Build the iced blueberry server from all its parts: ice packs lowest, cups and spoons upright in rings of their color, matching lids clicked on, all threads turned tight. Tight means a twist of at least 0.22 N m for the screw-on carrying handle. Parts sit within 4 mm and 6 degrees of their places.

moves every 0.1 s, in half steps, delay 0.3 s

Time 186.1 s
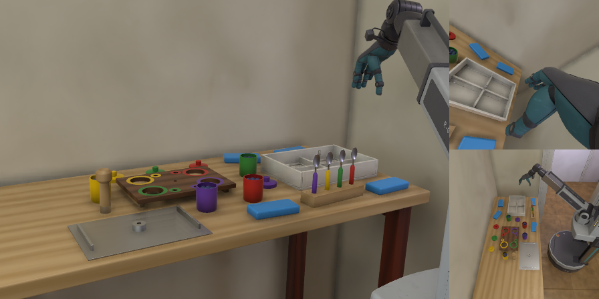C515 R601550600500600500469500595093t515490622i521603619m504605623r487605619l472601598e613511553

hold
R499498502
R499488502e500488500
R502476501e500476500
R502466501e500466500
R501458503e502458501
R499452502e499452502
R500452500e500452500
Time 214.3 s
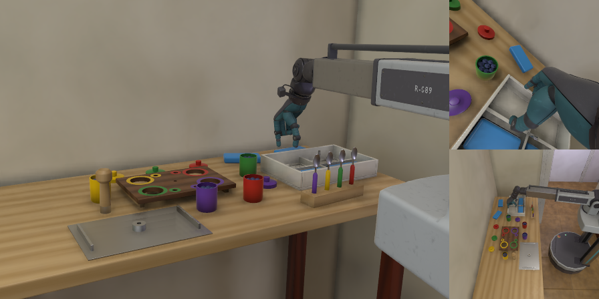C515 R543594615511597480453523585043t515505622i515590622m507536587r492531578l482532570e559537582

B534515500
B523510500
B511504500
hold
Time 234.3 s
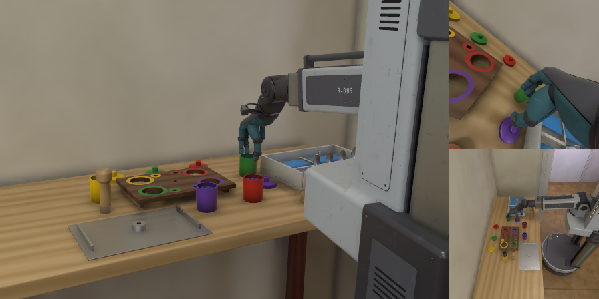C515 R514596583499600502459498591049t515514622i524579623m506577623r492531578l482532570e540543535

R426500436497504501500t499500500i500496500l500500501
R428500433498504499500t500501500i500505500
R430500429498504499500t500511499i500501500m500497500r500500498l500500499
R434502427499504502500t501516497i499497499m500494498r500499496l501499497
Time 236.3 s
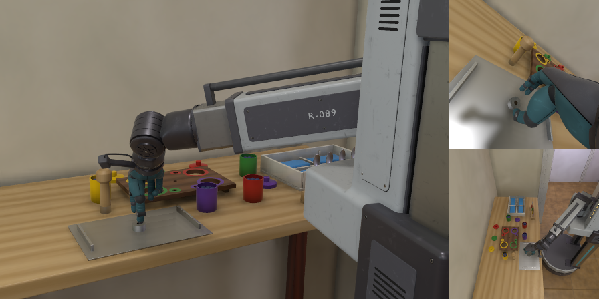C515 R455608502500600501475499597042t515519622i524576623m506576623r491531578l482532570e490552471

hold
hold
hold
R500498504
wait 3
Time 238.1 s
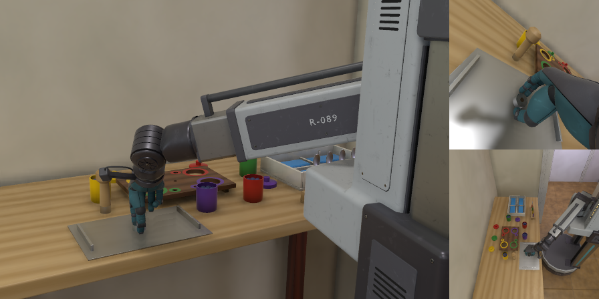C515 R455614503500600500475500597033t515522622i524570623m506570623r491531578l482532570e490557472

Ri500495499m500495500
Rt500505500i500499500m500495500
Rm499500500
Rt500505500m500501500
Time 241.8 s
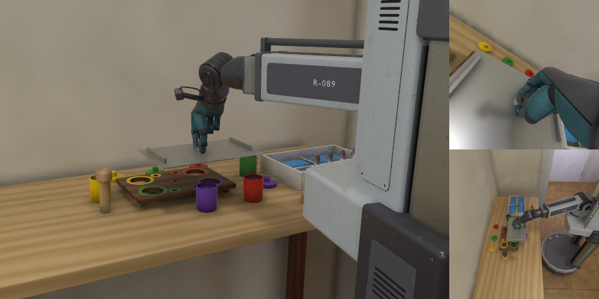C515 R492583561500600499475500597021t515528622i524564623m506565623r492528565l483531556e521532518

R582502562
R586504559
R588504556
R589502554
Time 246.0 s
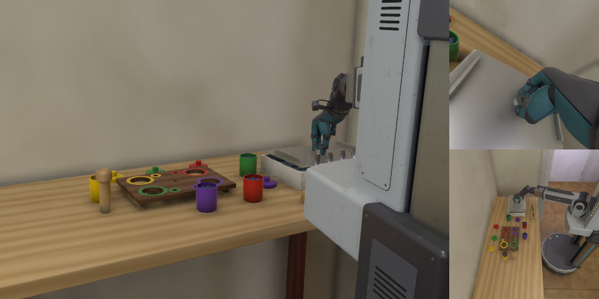C515 R572598610498600500476500597021t514528622i523564623m506565623r493528564l483531556e585544559

R501516503
R500504500
R500498500
hold
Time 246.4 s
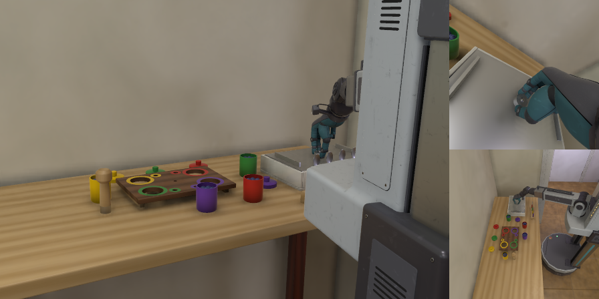C515 R572601610498600501475499597021t514528622i523564623m506565623r493528564l483531556e586547559

hold
R500506500
R500516500
R501518503
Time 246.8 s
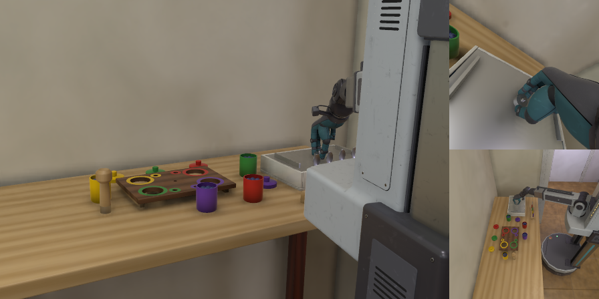C515 R572602610498600501475499597021t514528622i523564623m506565623r493528564l483531556e586547559

R501516503
hold
hold
R500498500
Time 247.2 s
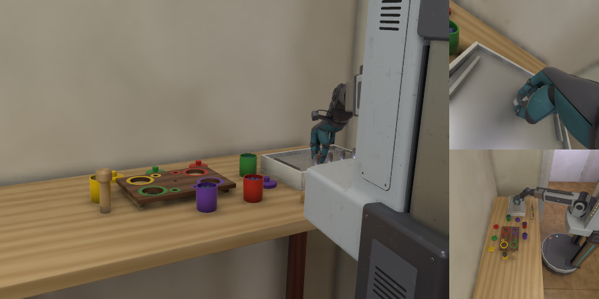C515 R572606610498600501475499597021t514528622i523564623m506565623r493528564l483531556e586551559

hold
R500500500t502515495i499491498m500492497
Rt501505499i500497500m500497499r500500499
R502500501500502500500t500499500i500501500m500501500r500500499
Rr499500500
Rt500499500i499501500m500501500r499500500
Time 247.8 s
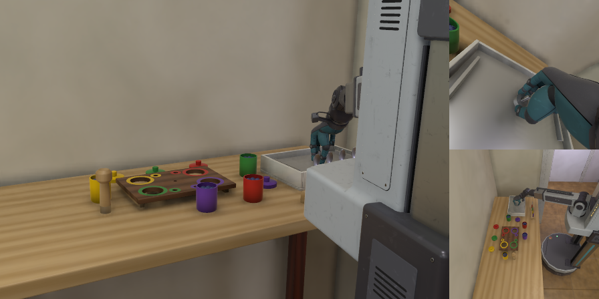C515 R572606610498600501475499597022t514528622i524564623m506565623r493528564l483531556e586551559

Rt500499500i500502500m500501500r500501500
Rt500497500i500503500m500503500r501500500
R499502502t500494500i500509500m500506500r500500503l500500503
R499500502t501491499m500507499r499501506l500500505
R500482500r499501506l500501510
R500460500t501496500m500503500l500500506
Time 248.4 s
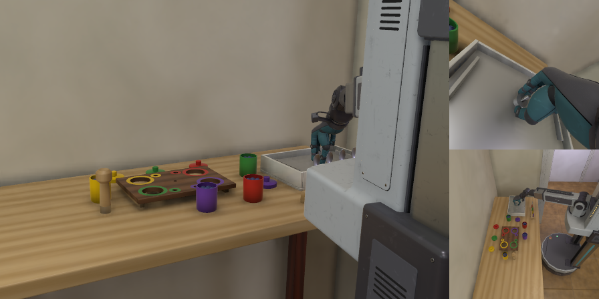C515 R572606610498600501476499597029t514525622i524569623m506570623r493528565l483531557e585551559

R500450500t500501500r499502505
R501450503r499502505l500500505
R501466503t500502500r500501503
Rr500501503
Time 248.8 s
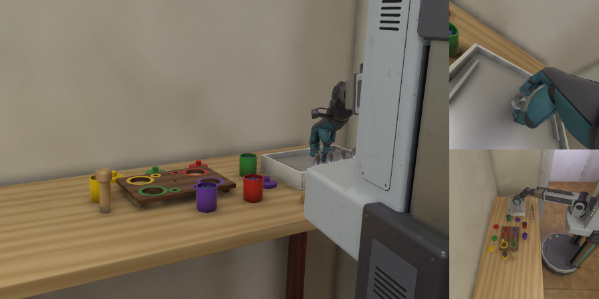C515 R572600610498600501476499597042t515518622i524575623m506575623r492530572l482531564e585545559

Rr500500502l500501502
Rl500501502
hold
Rt500498501i500503500m501501500r500500501
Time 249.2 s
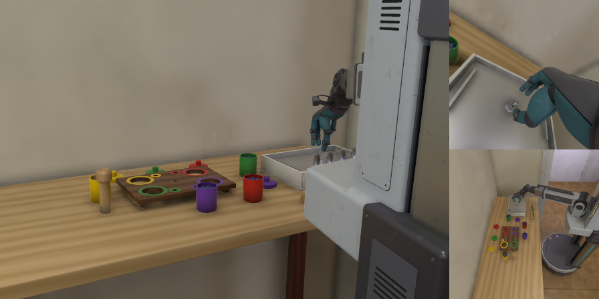C515 R572595610498600501476499597040t515520622i524575623m506575623r491531577l482531568e585542559

Rt500490502i500511500m500507501r499502510l500501504
Rt500480502i499521498m499518502r497518532l498508520
Rt500477500i498524496m498525500r496543542l492534535
Rt500479499i498518496m498523499r497566532l490558528
Rt500487498r499556513l492560511
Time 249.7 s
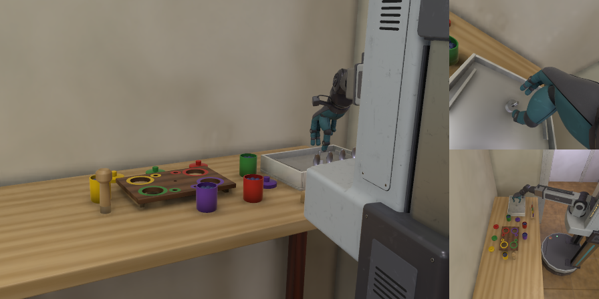C515 R572595610498600501476499597057t515511624i523585623m506582624r490534589l482533575e585542559

Rr501530501l495537498
Rr500514497l500518494
R497500501t500500499i500499500m500500499r500505498l500502499
R473494491500498500500t500504500i500496502m500496500r500500498l501497501
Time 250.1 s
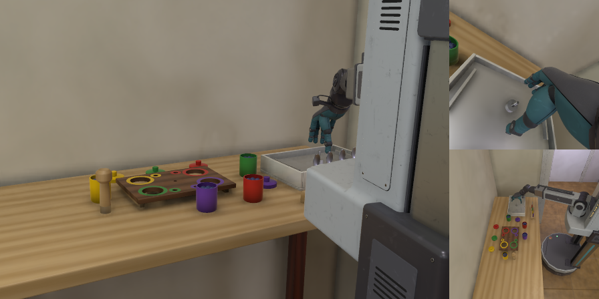C515 R572595610498600501476499597093t515491622i522603619m504604623r488598621l471594602e585542559

R443488478499494502500t500508500i500493502m500492500r500494499l501492503
R421492468499492502500t500510500i500491502m500490500r500491500
R408500463499492502500t500511500i500491502m500489500r500490500
R402506461501492503500t500511500i500493502m500489500r500489500l500498501
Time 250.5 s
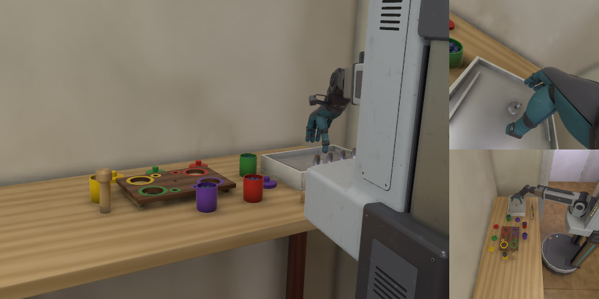C515 R566593608497600501474499596091t515494622i522599620m504601623r488600620l472594602e581540557

R404508462501492503500t500506500i500492501m500495500r500496500l500498501
R406510463499490502500m500495500r500496500l500498501
R406510463499490502500t500501500m500497500r500498500l500497501
R404508462500492504500t500502500l500501500
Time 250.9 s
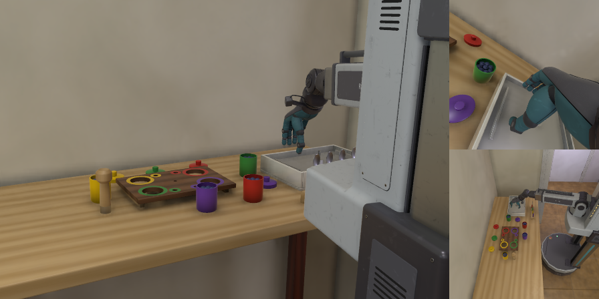C515 R545594599496600501468498595068t515506622i521590623m504589623r488588620l472590604e566541549

R404508462500492504500t500503500l500501500
R404508462501490503500i500498501m500498500l500499501
R406510463499490502500i499500500m500499500
R406514463498492503500
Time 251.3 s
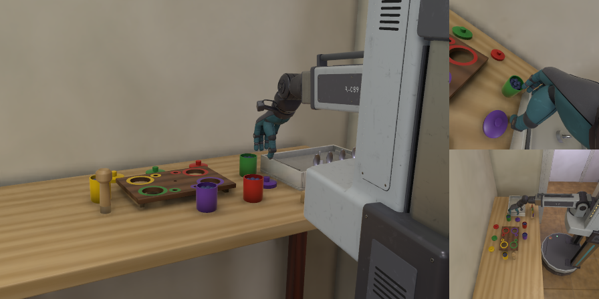C515 R524596590495600501462498592062t515508622i521586623m504586623r488587620l472589604e551543543

R406516463500492504500i500501500
R407518464501492503500
R410522464499492502500
R423524469498492503500
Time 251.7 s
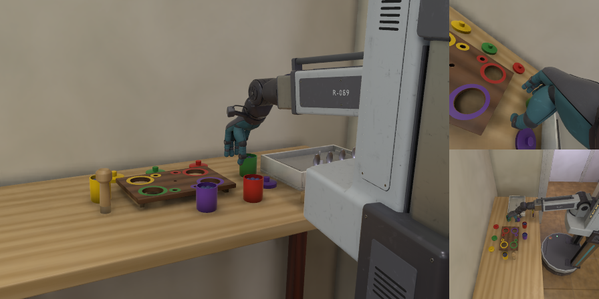C515 R500599580494600500455497589060t515510622i521586623m504585623r488587620l472587605e535545537

R443526478500494504500
R469518489
hold
hold
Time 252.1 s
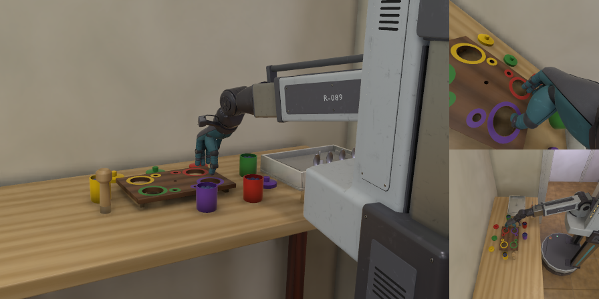C515 R486604574492600500451496587061t515510622i521586623m504585623r488587620l472587605e522550533

hold
R501500503
hold
hold
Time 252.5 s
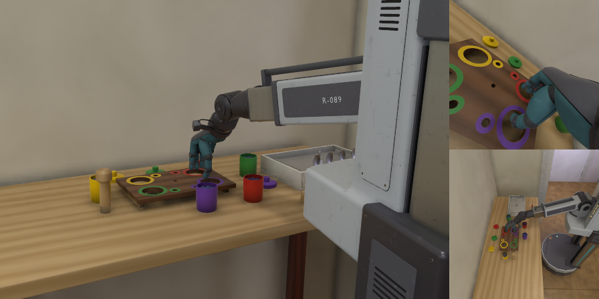C515 R484605574492600500451496587061t515510622i521586623m504585623r488587620l472587605e521551533

R502500504
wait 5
R503516502
R504530500t500502500i500501500m500498500r500499500l500499500
R503532502t500505500i500498500m500495500r500496500l500496501
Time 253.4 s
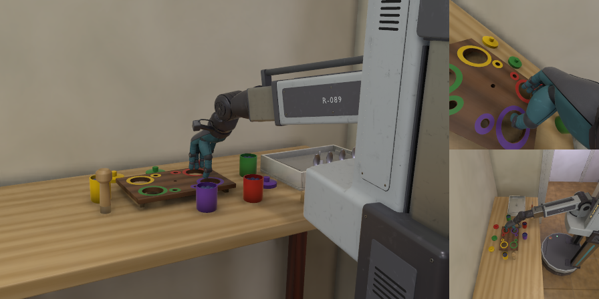C515 R484605574492600500451496587061t515510622i521586623m504585623r488587620l472587605e521551533

R503528502m500495500
R502516501m500495500r500496500l500499500
R502504501i500498500m500495500r500496500l500499500
Rt500501500i500498500m500495500r500495500
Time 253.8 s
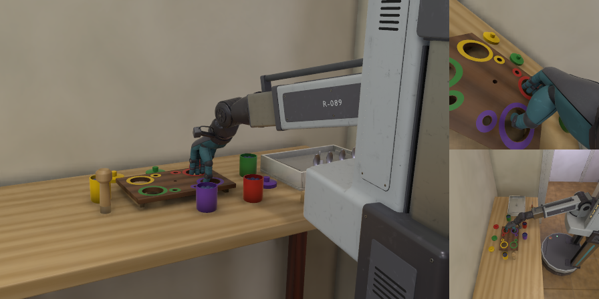C515 R485611574492600500451496587054t515513622i521584623m504581623r488584620l472584606e521556533

Rt500501500i500498500m500495500r500495500l500502500
Rt500502500i500498500m500499500r500495500
Rt500503500i500498500r500495500l500501500
Rr500494500l500497501
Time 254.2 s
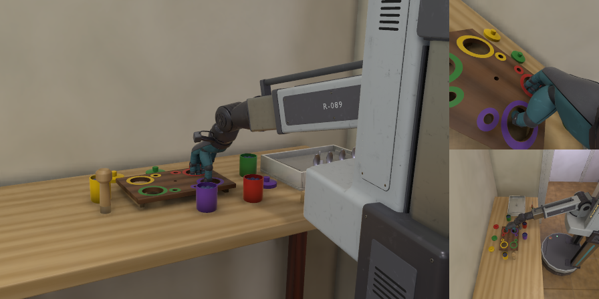C515 R485612574492600500451496587049t515515622i521582623m504577623r488579620l472584606e521557533

Rt500503500i500498500r500500499l500496501
Rl500496501
Rt500502500r500501500l500495501
Rt499502500i500499500l500496501
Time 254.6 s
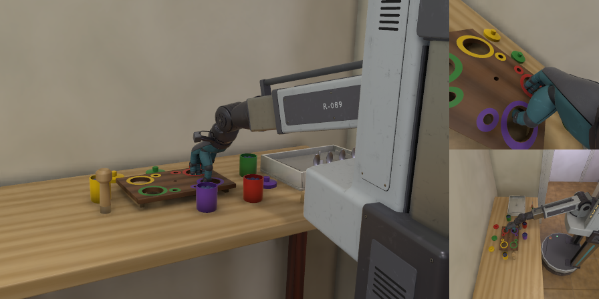C515 R485612574492600500451496587045t515518622i521580623m504577623r488575620l472584606e521557533

Rt499504500r500501500
Rt500504500l500497501
Rt500504500i500498500l500495501
Rt500504500
Rt500504500l500495501
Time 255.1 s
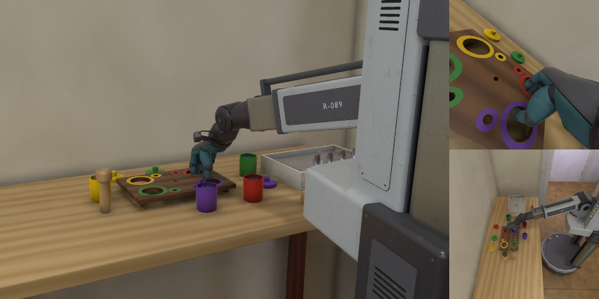C515 R485612574492600500451496587041t515522622i521579623m504577623r488577619l472581607e521557533

R501502503498500499500t500504500i500498500l500495501
Rt500499500i500495500l500495501
Ri500492500l500495501
Ri500491500l500494500
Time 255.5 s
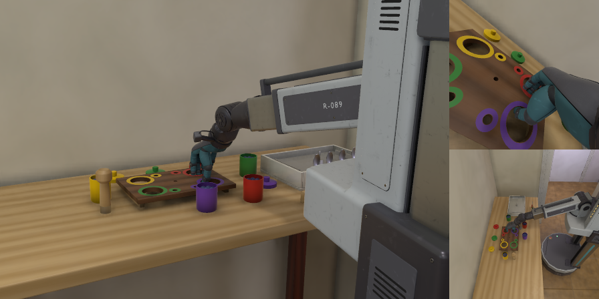C515 R485612574493600500451496587037t515525623i521577623m504577623r488577619l472578607e521556533

Rt501510497i500494499m500497499r500499500l500494500
Rt502525492i500488498m500493498r500498500
R503504499t504537484i499481495m500489497r500496500
Rt504538483i499479495r500495500
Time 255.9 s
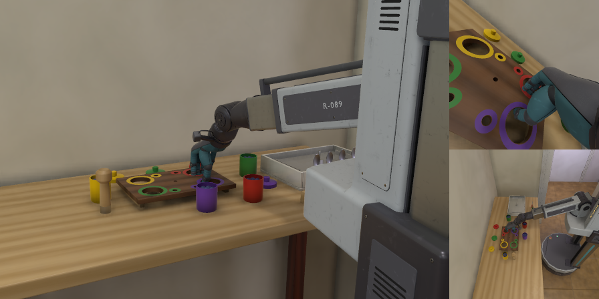C515 R485611574493600501451496587036t515523622i521573624m504576623r488577619l472576607e521556533

Ri499477495m500490498r500495500l500494501
hold
R501502503m500490497r500495499
R501488503i499477494
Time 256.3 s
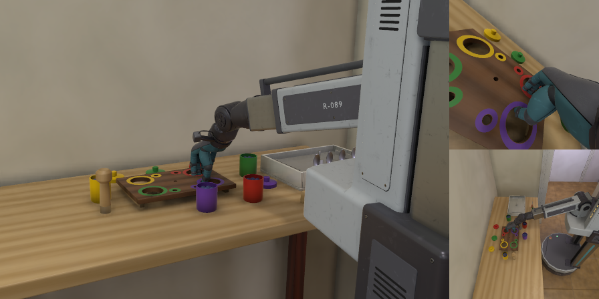C515 R485612574493600501451496587032t515527622i521573623m504574622r488574619l472576607e521556533

R502474501
R502460501
R502456501
R501470503
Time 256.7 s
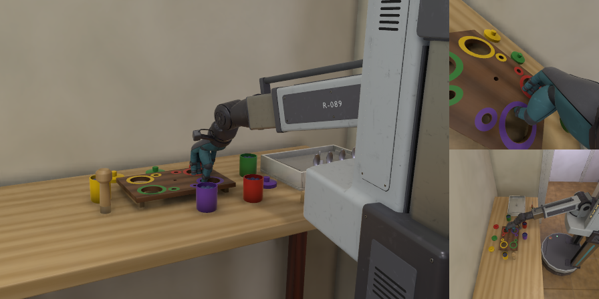C515 R485609574493600500451496587032t516527622i520573623m504573622r487573619l472572608e521554533

hold
Rm501490497l502499500
hold
R506494501
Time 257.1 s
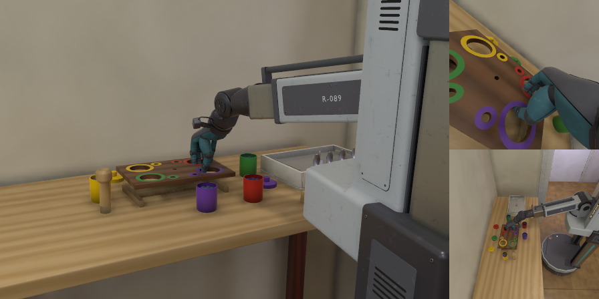C515 R485603574493600500451497587032t516527622i520574623m503573622r487573619l472572608e521549533

R523474509498500503500
R543454518
R566454529501498503500
R583466537t502536483
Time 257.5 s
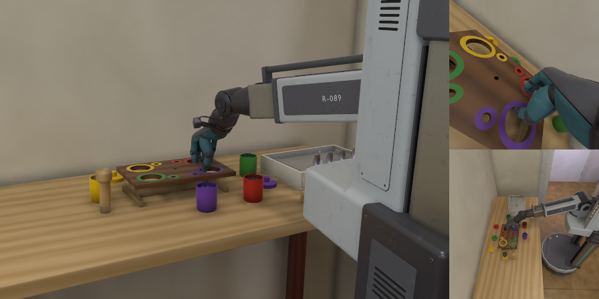C515 R488600575492600499451497587032t516527622i520573623m504573622r487573619l472572608e523548533

R591476539
R592482540
R592486540
R592490540
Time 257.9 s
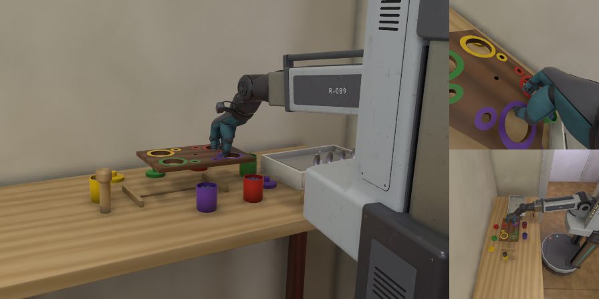C515 R503593582492600500450496587032t516527622i520573623m504573622r487573619l472572608e537541538

R592492540
R594494541502498501500
R594494541
R592494540
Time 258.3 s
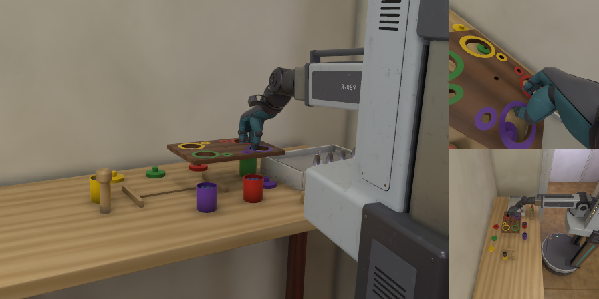C515 R526591591491600500450496586032t515527622i520573623m504573622r487573619l472572608e554540545

R592494540
R592494540t502535483
R592494540
R592494540
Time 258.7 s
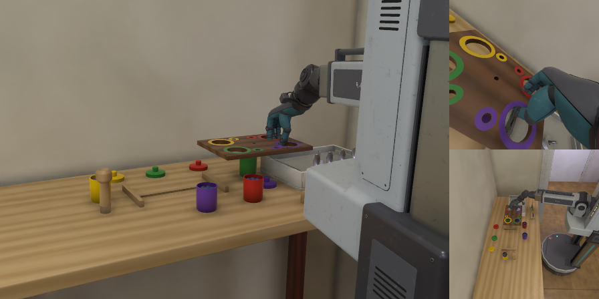C515 R543590599491600501449495586032t515527622i520573623m504573622r487573619l472572608e570539553

R592494540502498501500
R592494540
R592496540
R591496539t501535484
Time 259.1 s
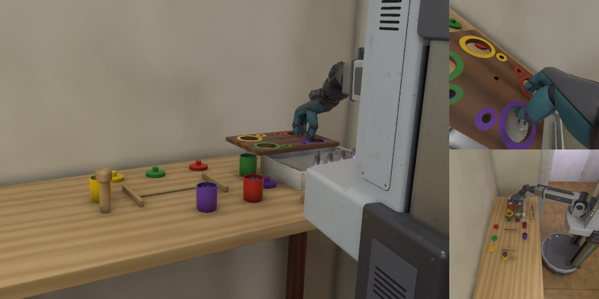C515 R564589608491600501448494585032t515527622i520573623m504574622r487573619l472572608e587539561

R581500536
R566508529
R541518517
R517522507
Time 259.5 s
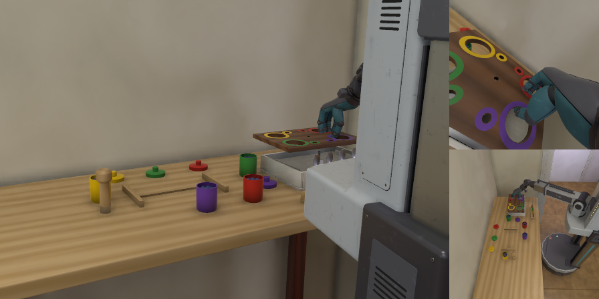C515 R583589616491600502448494585032t515526622i520573623m504574622r487573619l472573608e603539569

R501514503
hold
hold
R500498500
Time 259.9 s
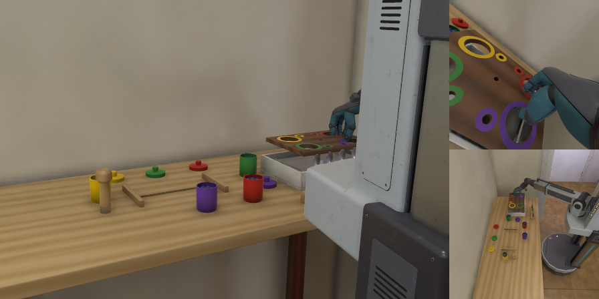C515 R589593619491600502448494585032t515526622i520573623m504574622r487574619l472573608e608542572

hold
hold
hold
R498498499
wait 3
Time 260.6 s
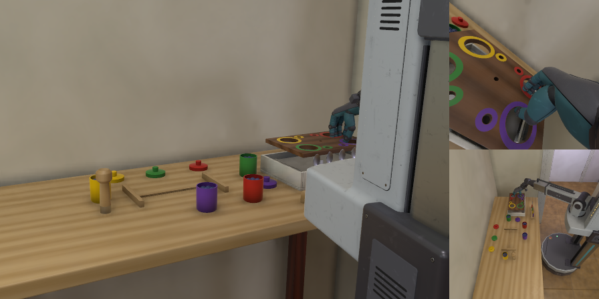C515 R589593618491600502448494585032t515526622i520573623m504574622r487574619l472573608e607542571

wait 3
R500514500
R500528500
R499530502
R499524502i500477495l500499500
R500514500499500502500
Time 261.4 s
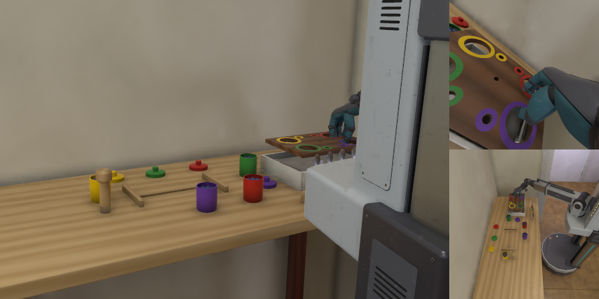C515 R588595618491600501448494585032t515526622i520573623m504574622r487574619l472573608e607545571

hold
hold
hold
hold
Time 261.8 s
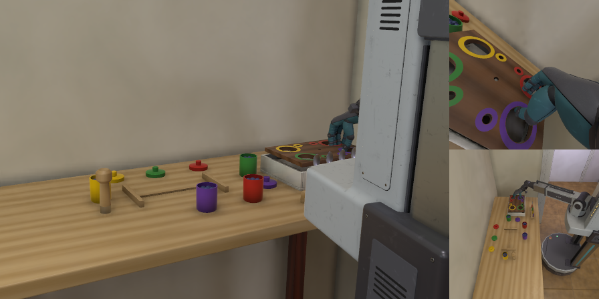C515 R588600618491600501448494585032t515527622i521573623m504574623r487574619l472573608e607548571

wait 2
R499506502499502502500
R499516502
R500518500
R500516500
R500510500
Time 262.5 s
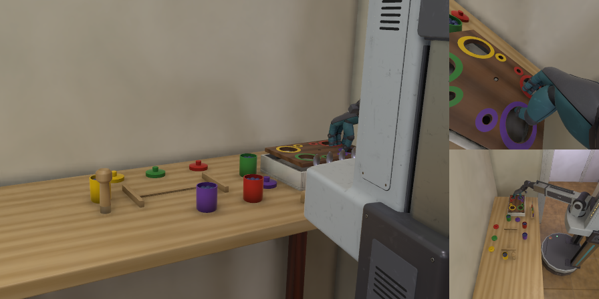C515 R588601618491600501449494586032t514527622i521573623m504574623r487574619l472573608e607549571

hold
Rt502534485l499498500
hold
R501502503500500500500t501527490i500483497m500492498r501497500l499500500
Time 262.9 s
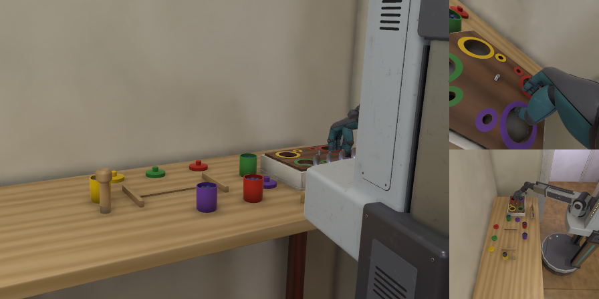C515 R588604618491600502449494586032t514527622i521573623m504574623r487574619l473573608e607551571

R501502503500502500500t500509497i500494499m500497499r500499500l500499500
Rt500499500i500501500m500501500r500501500l501498500
Rl500499500
Ri500501500m500501500r500501500
